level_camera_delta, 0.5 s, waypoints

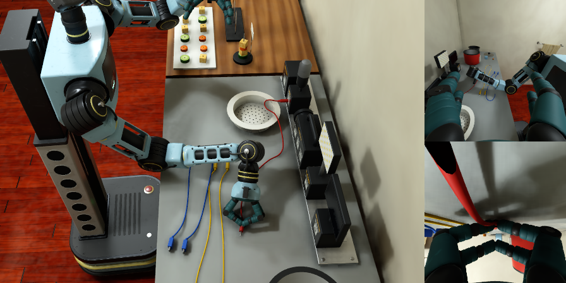R 82 1108 596, -12 64 -76, 99 -1 -17, 2, tips 19 -8 108, 19 10 109, -19 5 110, -19 -5 110. L -14 742 1112, -8 22 -97, -99 -11 6, 112, tips 19 66 131, 19 -66 131, -19 -66 131, -19 66 131. Base. Camera 1981, 0 77 64, 100 0 0

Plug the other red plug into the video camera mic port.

R502475507500500500498t500506496i500490493m500489491r500511491
